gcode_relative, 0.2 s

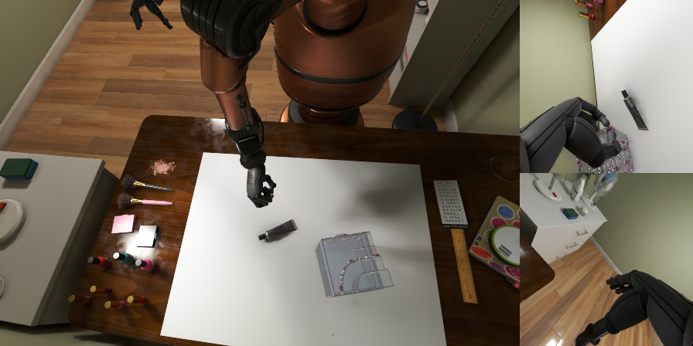R 545 98 303, 0 0 -100, 100 0 0, 81, tips 13 -10 103, 18 89 104, 3 90 105, -11 90 102. L 148 535 119, -61 9 -79, -28 -95 12, 5, tips 15 -26 90, 15 -49 91, 5 -37 55, -8 -36 49. Camera 81 797 817, 14 -43 -89, -99 -14 -9

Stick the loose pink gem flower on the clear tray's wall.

T1 G91 G1 X0.0 Y0.1 Z0.0
T2 G91 G1 X-18.7 Y19.7 Z8.2 A1.6 B6.8 C4.0 S0.0
